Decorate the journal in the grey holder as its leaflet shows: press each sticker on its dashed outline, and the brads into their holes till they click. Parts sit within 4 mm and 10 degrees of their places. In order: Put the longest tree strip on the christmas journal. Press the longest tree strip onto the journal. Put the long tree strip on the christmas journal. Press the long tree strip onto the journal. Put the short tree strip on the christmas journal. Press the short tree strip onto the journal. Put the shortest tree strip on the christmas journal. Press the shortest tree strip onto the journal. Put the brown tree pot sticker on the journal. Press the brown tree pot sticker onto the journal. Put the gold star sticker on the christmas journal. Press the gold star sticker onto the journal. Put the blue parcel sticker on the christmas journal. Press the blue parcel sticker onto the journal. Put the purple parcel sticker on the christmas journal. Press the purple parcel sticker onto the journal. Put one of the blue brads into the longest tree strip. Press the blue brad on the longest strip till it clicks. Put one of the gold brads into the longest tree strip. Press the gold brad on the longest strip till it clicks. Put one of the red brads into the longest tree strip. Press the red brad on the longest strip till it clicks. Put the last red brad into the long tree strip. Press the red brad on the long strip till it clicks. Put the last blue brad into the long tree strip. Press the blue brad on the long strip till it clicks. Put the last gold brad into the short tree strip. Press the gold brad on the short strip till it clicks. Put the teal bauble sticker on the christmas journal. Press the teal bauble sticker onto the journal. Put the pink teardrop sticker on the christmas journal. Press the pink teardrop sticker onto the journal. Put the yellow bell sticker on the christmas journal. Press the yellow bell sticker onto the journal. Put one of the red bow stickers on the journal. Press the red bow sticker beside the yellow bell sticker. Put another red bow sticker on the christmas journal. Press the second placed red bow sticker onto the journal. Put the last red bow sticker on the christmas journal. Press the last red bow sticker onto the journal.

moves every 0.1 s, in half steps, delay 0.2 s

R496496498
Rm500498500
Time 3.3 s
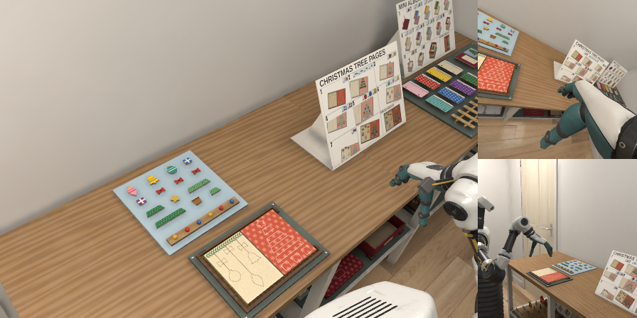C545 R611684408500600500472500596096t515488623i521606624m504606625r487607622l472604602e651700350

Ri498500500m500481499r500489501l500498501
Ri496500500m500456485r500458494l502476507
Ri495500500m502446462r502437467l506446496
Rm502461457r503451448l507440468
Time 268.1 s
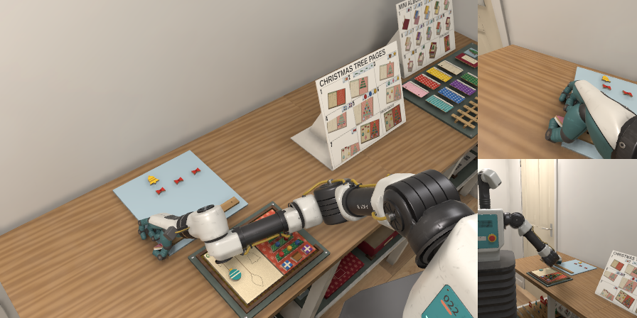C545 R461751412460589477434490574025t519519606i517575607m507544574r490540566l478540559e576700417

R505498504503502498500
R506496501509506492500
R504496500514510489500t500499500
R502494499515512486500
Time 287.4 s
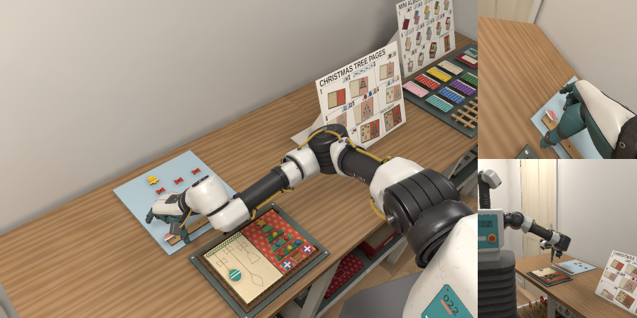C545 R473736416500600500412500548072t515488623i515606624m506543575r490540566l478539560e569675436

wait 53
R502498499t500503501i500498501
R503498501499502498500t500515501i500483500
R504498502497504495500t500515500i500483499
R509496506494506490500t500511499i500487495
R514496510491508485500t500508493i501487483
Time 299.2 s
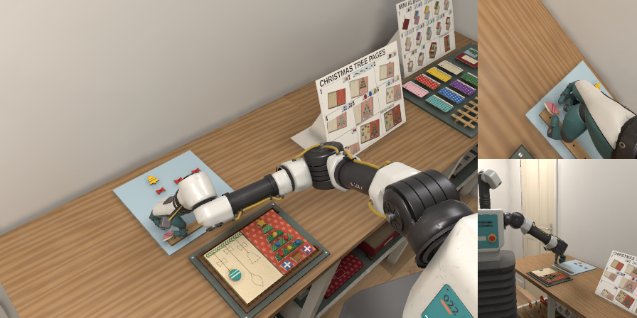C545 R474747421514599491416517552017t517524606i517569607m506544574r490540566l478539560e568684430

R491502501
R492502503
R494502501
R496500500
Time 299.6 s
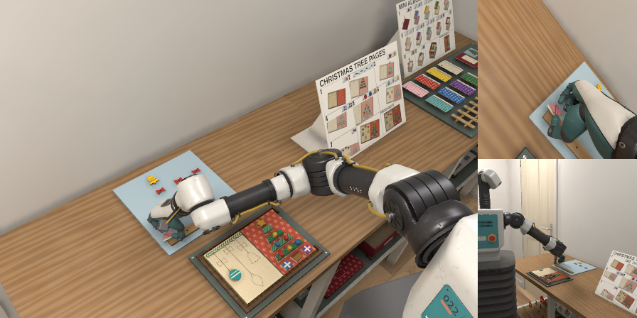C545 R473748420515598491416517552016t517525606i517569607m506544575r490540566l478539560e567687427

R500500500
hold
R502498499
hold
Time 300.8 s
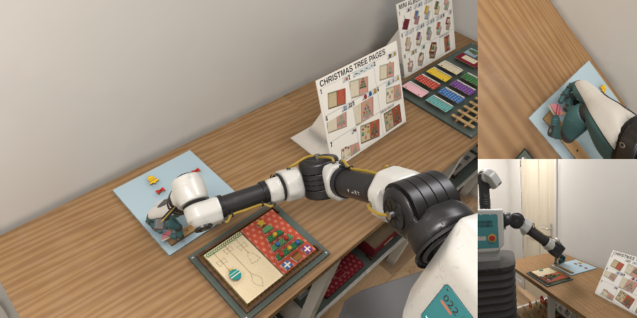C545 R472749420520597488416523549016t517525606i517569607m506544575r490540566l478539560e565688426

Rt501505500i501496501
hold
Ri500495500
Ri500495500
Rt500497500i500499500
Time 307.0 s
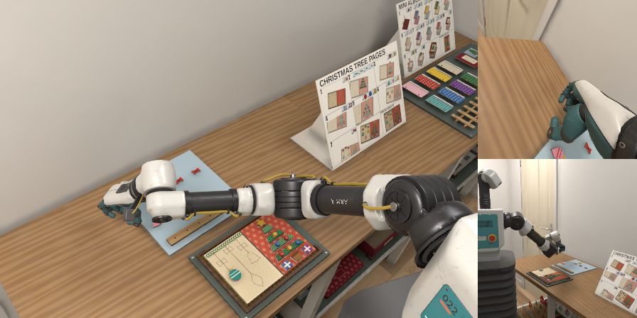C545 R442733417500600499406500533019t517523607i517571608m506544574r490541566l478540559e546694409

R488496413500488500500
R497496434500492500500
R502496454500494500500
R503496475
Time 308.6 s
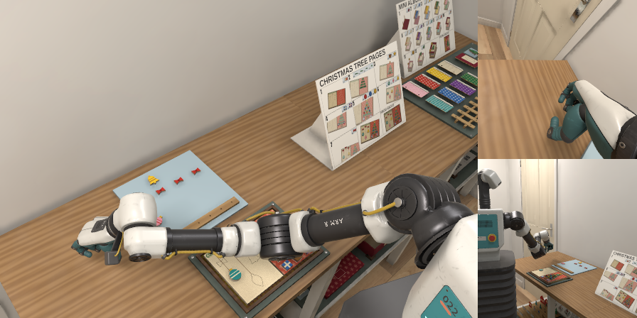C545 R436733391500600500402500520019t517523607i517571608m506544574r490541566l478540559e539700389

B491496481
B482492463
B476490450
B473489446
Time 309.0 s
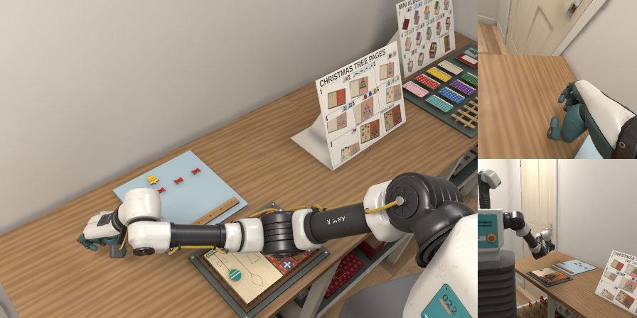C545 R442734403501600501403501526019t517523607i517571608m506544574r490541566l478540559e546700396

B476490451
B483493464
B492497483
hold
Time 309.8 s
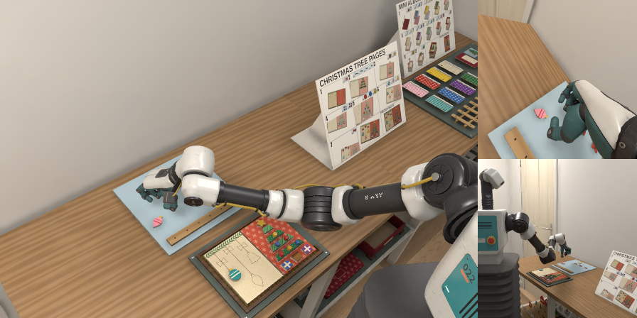C545 R465733434501600500408500540019t517523607i517571608m506544574r490541566l478540559e566700411

hold
hold
hold
R500502497
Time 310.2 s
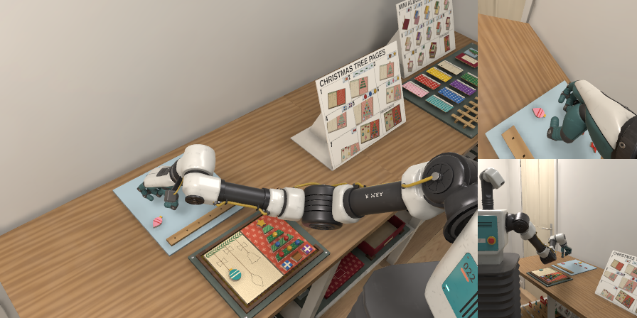C545 R466733435500600500408500540019t517523607i517571608m506544574r490541566l478540559e566700411

R500510497
R501528499
R503540497
R504538499
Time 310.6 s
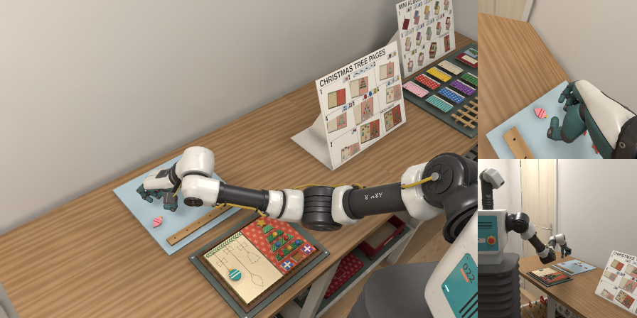C545 R465735434500600500408500540019t517523607i517571608m506544574r490541566l478540559e566700411

R501522499
R501510499
hold
hold
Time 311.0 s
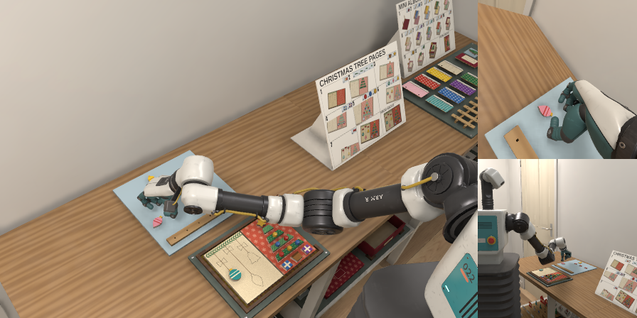C545 R465742434500600500408500540019t517523607i517571608m506544574r490541566l478540559e566701409

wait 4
R500508489
R498520480
R498526480
R497522489
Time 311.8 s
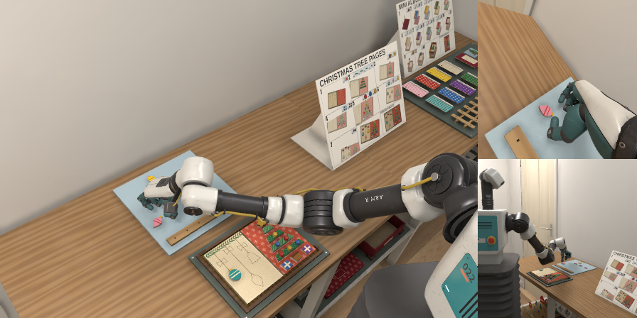C545 R465743434500600500408500540019t517523607i517571608m506544574r490541566l478540559e566702408

R500520494
R501514499
R503506500
hold
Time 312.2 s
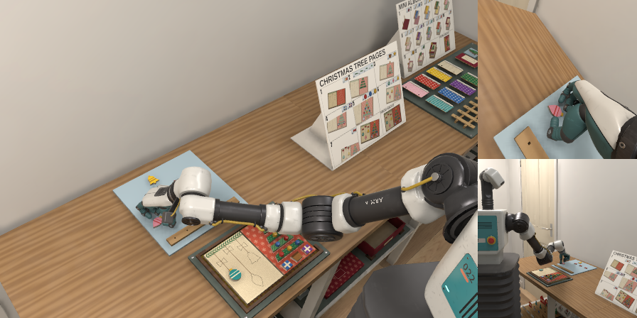C545 R464749431500600500408500540019t517523607i517571608m506544574r490541566l478540559e565703405

hold
Rt500505500i500495500
hold
Ri501495500
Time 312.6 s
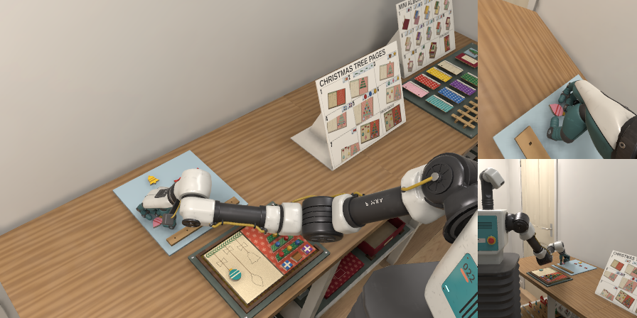C545 R464750431500600500408500540018t517524607i517569608m506544574r490541566l478540559e565703405

Ri501495500
Rt501502500i501495500
Rt501501500i500499500
Rt500500499i500498499
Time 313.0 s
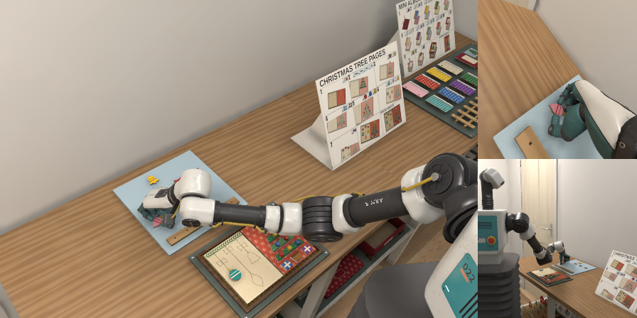C545 R464750431500600500408500540011t517528607i518563608m506544574r490541566l478540559e565703405

Rt500503498i501496498m500500497r500500498l501500498
Rt500505498i501494497r500500497
Rm500500497l501500497
Rt501506498i501493497m500500497r499500497
Rm500500497r499500497l500500498
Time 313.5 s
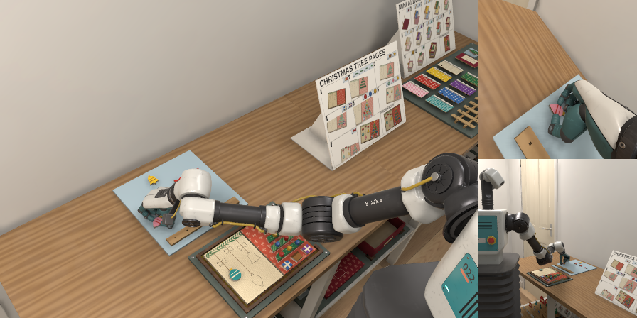C545 R464750431500600500408500540010t517528606i518563608m506544571r491541563l479540557e565703405

Rt500506497m500500497r500500497l500500498
Ri501492497m500500497r500501497l500500498
R501492499
R501484499m500500497r500501497l500501498
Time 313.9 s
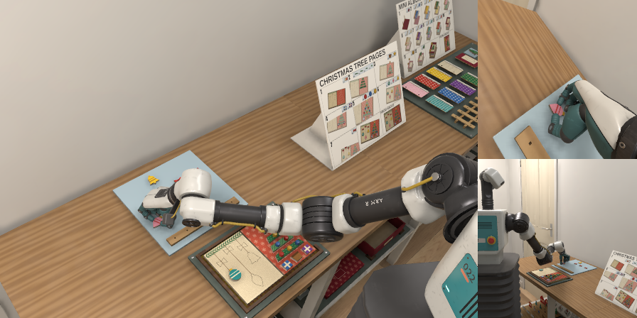C545 R464750431500600500408500540010t518529607i518563608m506544568r490541560l479540555e565703405

R501466499
R503446497
R517432489501492501500m500501498r500501499l500501499
R540430475500480500500
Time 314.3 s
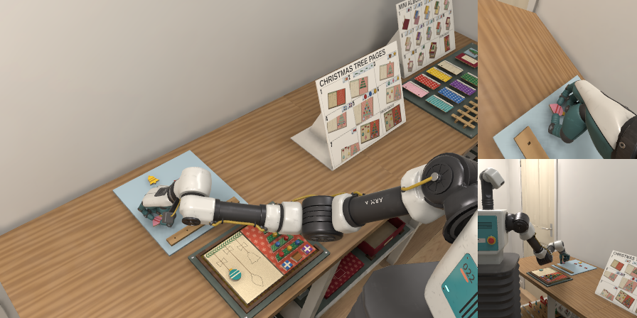C545 R464746431500600500408500540009t517529607i518563609m506544564r490542557l478541552e566702406

R563446459500470500500
R576470452500464500500
R582490447499462499500
R583498445499460499500
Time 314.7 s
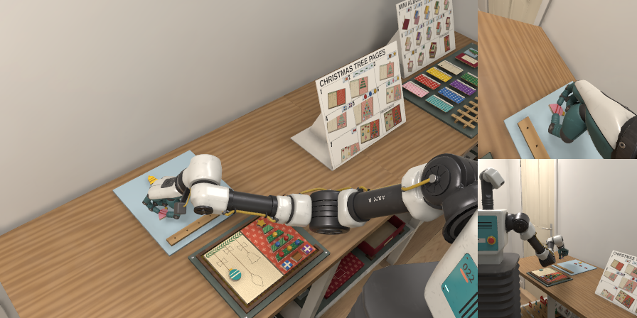C545 R473735426499600501404499526010t517529607i518563609m506545563r490542556l478541552e577705414

R583498445499460499500
R583498445499460499500
R583498445499460499500
R583498445499460499500
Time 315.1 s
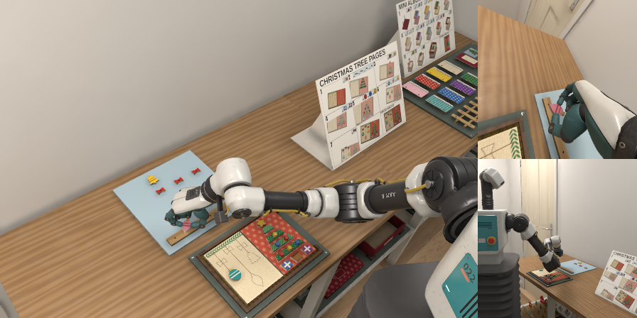C545 R489734416500600501400500500010t517529607i518563609m506545563r490542556l478541552e593704425

R583498445497460500500
R583498445497460500500
R582500444499460499500
R582500444499460499500
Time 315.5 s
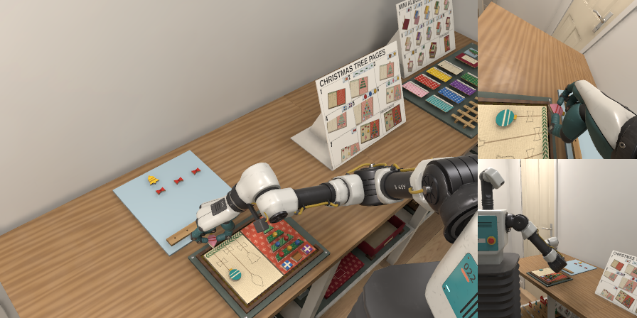C545 R506734405499600501404499473010t517529607i518563609m506545563r490542556l478541552e607696436

R582502444499460499500
R582504444499460499500
R570518452499466499500
R548538466499476499500
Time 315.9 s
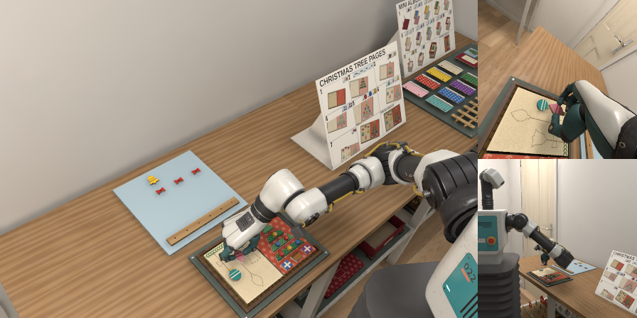C545 R520734396499600501413500451010t517529607i518563609m506545563r490542556l478541552e613688443

R525546479499486499500
R509536489
R502522496
R499510499
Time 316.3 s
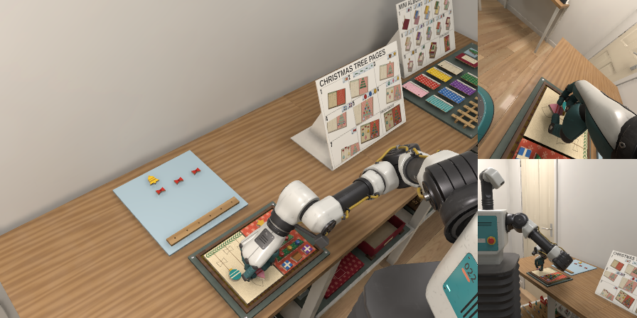C545 R531742389500600500423500436010t517529607i518563609m506545563r490542556l478541552e622693437

hold
hold
hold
hold
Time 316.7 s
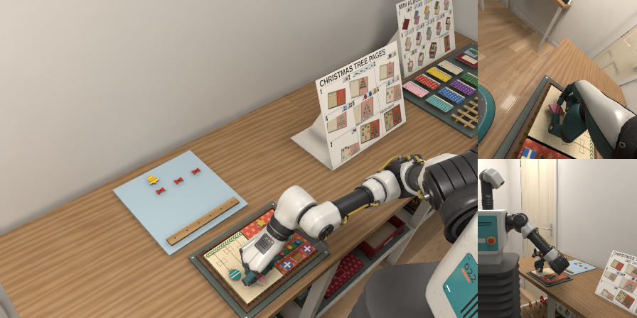C545 R531744389500600500424500436010t517529607i518563609m506545563r490542556l478541552e622694436

hold
R497500497
R496500496
Rt499505498i501491496r499501499l500500499
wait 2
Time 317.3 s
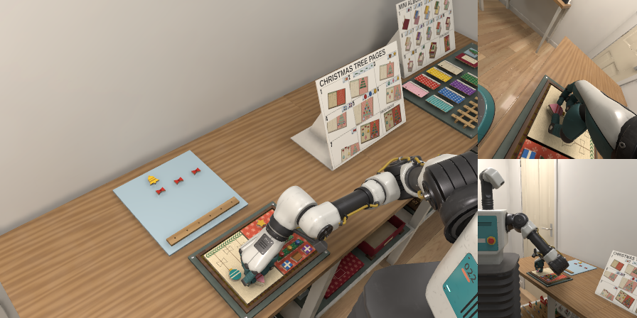C545 R531744389500600500424500436010t517529607i518563609m506545563r490543556l478542551e622695435

R499506499500498500500
R500514497500496500500
R500516497
R500512497t500504498i501494497
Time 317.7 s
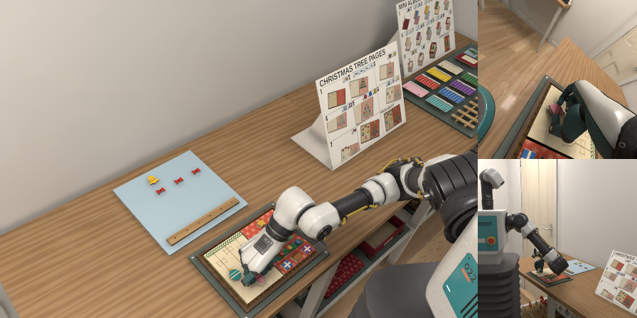C545 R531745389500600500424500435010t517529607i518563608m506545563r490543556l478542551e622695435

Rt500501499i500498499
R499502499t500499500i500501500
Rt500496500i500503500
Rt499494501i499505500
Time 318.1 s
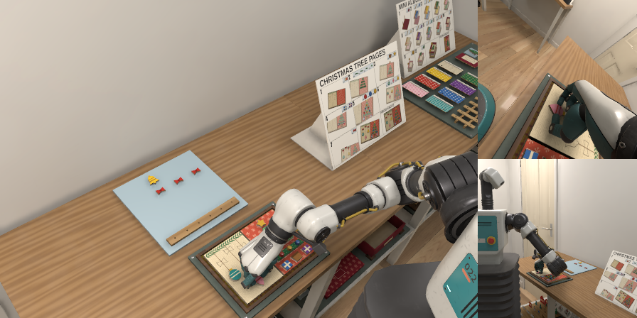C545 R531747389500600500425500434010t517529607i518564608m506545563r490543556l478542551e623697433

hold
Rt499498500
Rt500499500
R500498497
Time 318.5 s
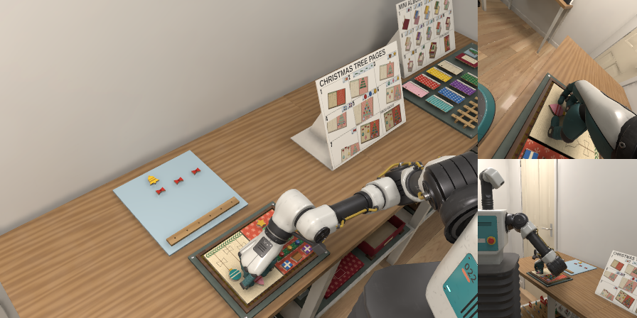C545 R531747389500600500425500434017t516524607i517567608m506545563r490543556l478542551e623697433

R499490496
R494482494i499502501
R482482484t501501500i500501500m500499503r500498502l501499502
R472490474t501502500m500499506r500499504l500499503
R478504477i500499499m500500506r500498507l501498506
R489512488m500500506l500500504
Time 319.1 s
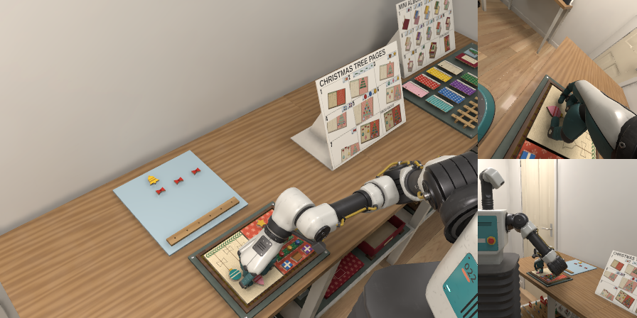C545 R530745388500600500425500434018t516524607i517569609m506544563r490543556l478541551e621698432

R499510496m500500505r500500504l501500502
Rt500501500r500500502l500500502
Rm500500502r500500502
Rt501501501
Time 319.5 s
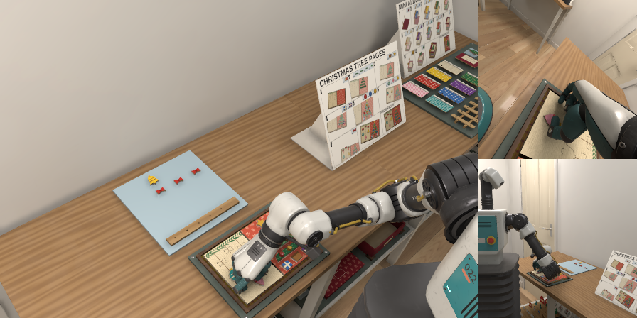C545 R527746385500600500425500434016t517525606i517568608m506544572r490541563l478540556e620705424

Rl501500501
R499502499500500500500
R499496499
R499484499t499491502i499508500r500499501
R500466497t498490502m500500501l500499501
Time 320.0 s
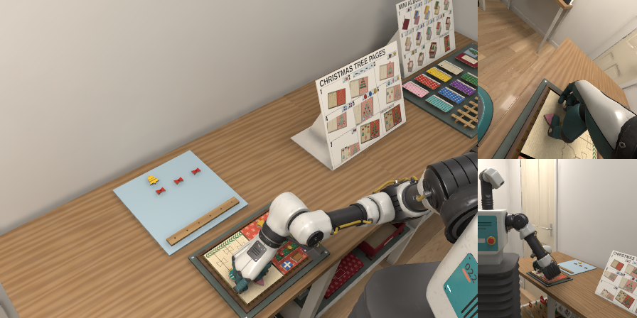C545 R527746386500600500425500434015t517526606i517568608m506544573r490541565l479540559e620705424

R500452497t499493500
R500448497t500498499
R499452499
R500464497
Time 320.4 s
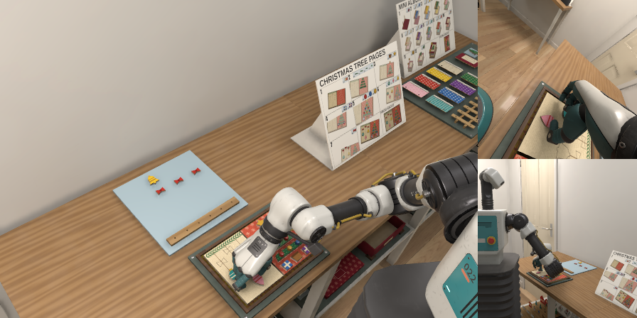C545 R527739386500600500425500434028t516517608i516576608m506544574r490540566l478539559e617699431

R499480496
R499492496
hold
hold
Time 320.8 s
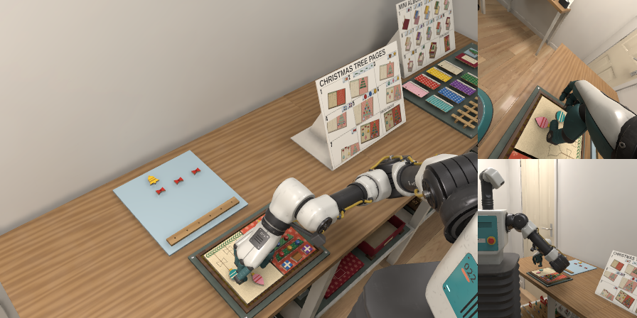C545 R527733386500600500425500434028t516517607i516576608m506544574r490540566l478539559e615695436

B502501505
B509504519
B517509536
B522513548
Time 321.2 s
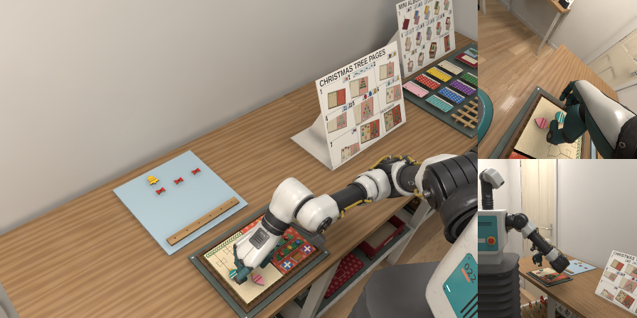C545 R526733384500600500426500433028t516517607i516576608m506544574r490540566l478539559e611695435

B524514553
B522512548
B516508535
B507504517
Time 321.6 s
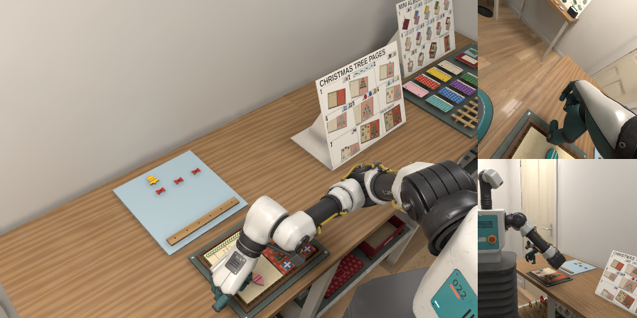C545 R510733363500600500436500423028t516517607i516576608m506544574r490540566l478539559e588696425

hold
hold
hold
hold
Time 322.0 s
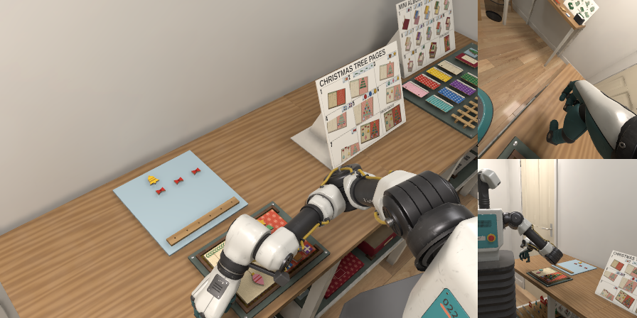C545 R507733356500600500440500420028t516517607i516576608m506544574r490540566l478539559e583694424

hold
hold
hold
hold
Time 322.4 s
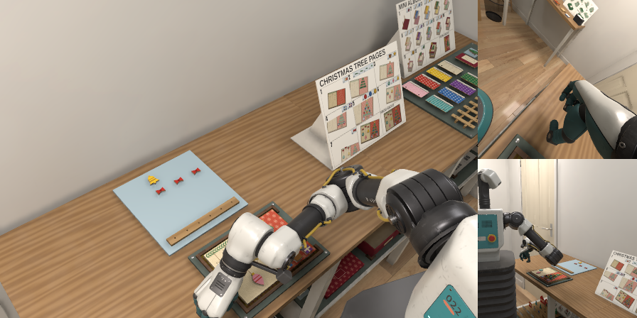C545 R507733356500600500440500420028t516517607i516576608m506544574r490540566l478539559e583695424

R492498503500504500500
R482498509500508500500
R464498522500514500500
R448498535500522500500
